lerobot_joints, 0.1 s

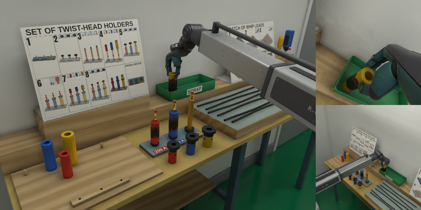R joints 19 97 305 4 -61 -7, 895 -266 196, 0 0 -100, 97 -23 0, 31, tips 15 22 122, 23 67 123, 6 70 123, -8 28 64, -17 31 56. Torso joints 594. Base. Camera 145 581 572, 64 -64 -43, -71 -71 1
{"j1.pos": 19.2, "j2.pos": 97.5, "j3.pos": 304.9, "j4.pos": 4.0, "j5.pos": -60.9, "j6.pos": -6.8, "grip.pos": 34, "thumb_x.pos": 14.7, "thumb_y.pos": 22.1, "thumb_z.pos": 122.2, "index_x.pos": 23.5, "index_y.pos": 67.3, "index_z.pos": 123.3, "middle_x.pos": 5.6, "middle_y.pos": 69.5, "middle_z.pos": 123.1, "ring_x.pos": -7.7, "ring_y.pos": 28.3, "ring_z.pos": 63.9, "little_x.pos": -16.9, "little_y.pos": 31.3, "little_z.pos": 56.0, "t1.pos": 594.3, "forward.pos": 0.0, "left.pos": 0.0, "turn_left.pos": 0.0}

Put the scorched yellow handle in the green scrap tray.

{"j1.pos": 19.2, "j2.pos": 97.4, "j3.pos": 304.6, "j4.pos": 4.0, "j5.pos": -60.9, "j6.pos": -6.9, "grip.pos": 17, "thumb_x.pos": 15.2, "thumb_y.pos": 32.6, "thumb_z.pos": 119.7, "index_x.pos": 23.0, "index_y.pos": 61.3, "index_z.pos": 121.8, "middle_x.pos": 6.1, "middle_y.pos": 64.0, "middle_z.pos": 121.6, "ring_x.pos": -7.9, "ring_y.pos": 28.4, "ring_z.pos": 63.4, "little_x.pos": -16.4, "little_y.pos": 31.4, "little_z.pos": 56.5, "t1.pos": 594.3, "forward.pos": 0.0, "left.pos": -0.1, "turn_left.pos": 0.0}
